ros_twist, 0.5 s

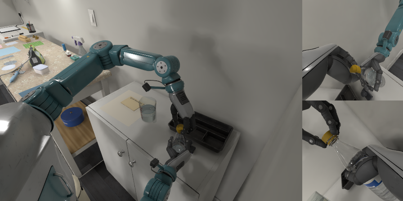R 524 283 113, -7 100 -1, 100 7 0, 10, tips 16 31 122, 21 61 122, 4 51 123. L 529 245 215, 0 0 -100, -53 85 0, 23, tips 15 -25 124, 21 -63 125, 3 -63 125. Camera 426 -170 655, 0 80 -60, 100 -3 -3

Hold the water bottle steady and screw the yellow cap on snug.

right_twist: {linear: {x: 0.000, y: 0.000, z: 0.000}, angular: {x: 0.00, y: 0.00, z: 0.00}}
right_gripper: {position: 0.000}
right_thumb: {thumb_x: 0.000, thumb_y: 0.000, thumb_z: 0.000}
right_index: {index_x: 0.000, index_y: 0.000, index_z: 0.000}
right_middle: {middle_x: 0.000, middle_y: 0.000, middle_z: 0.000}
left_twist: {linear: {x: -0.001, y: -0.001, z: -0.002}, angular: {x: 0.00, y: 0.00, z: -0.15}}
left_gripper: {position: 0.007}
left_thumb: {thumb_x: 0.000, thumb_y: 0.000, thumb_z: 0.000}
left_index: {index_x: 0.000, index_y: 0.000, index_z: 0.000}
left_middle: {middle_x: 0.000, middle_y: 0.000, middle_z: 0.000}
